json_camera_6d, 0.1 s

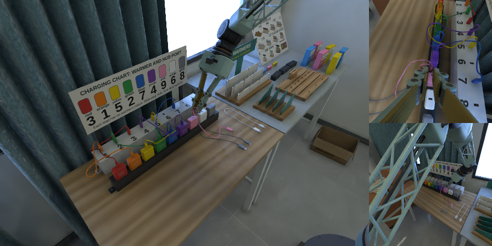R 57 -72 962, -39 89 24, -70 -46 55, 12. Camera 744, -2 -75 -66
{"arm": {"position": [0.057, -0.072, 0.962], "rotation": [-0.601, -0.048, -0.798, -0.696, -0.458, 0.553], "gripper": 0.012}}

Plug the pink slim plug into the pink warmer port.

{"arm": {"position": [0.051, -0.070, 0.972], "rotation": [-0.602, -0.056, -0.797, -0.689, -0.468, 0.553], "gripper": 0.003}}
